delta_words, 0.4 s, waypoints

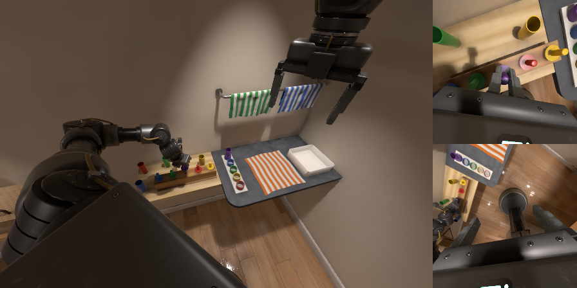R 183 162 281, 0 100 0, 82 0 -57, 110. L -178 643 507, 10 94 33, 96 0 -29, 15. Base. Head 35 44. Camera 780, 0 69 72, 100 0 0

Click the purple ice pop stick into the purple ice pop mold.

R right 0 L up 43 tipaway 0 close 15
